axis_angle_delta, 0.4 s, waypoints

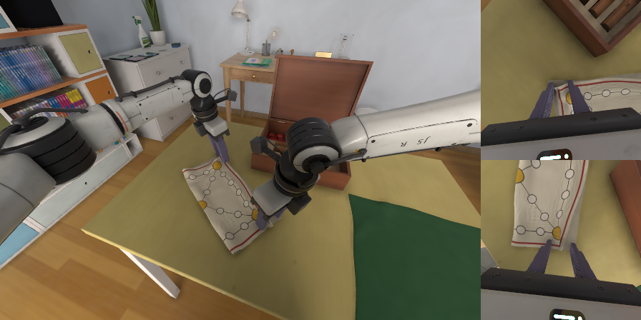R 392 -72 26, 14 10 -98, 58 -81 0, 44. L 635 64 24, 11 -17 -98, -82 -57 1, 35. Base. Head 0 42. Camera 154 0 434, 74 0 -67, 0 -100 0

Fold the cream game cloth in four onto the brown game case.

right position: 0.3 -0.1 4.2; rotation: 0.11 -0.01 0.99 4.9; gripper: 5.6
left position: -0.6 0.5 3.0; rotation: -0.03 -0.92 0.40 0.1
base: 0.0 0.0 0.0
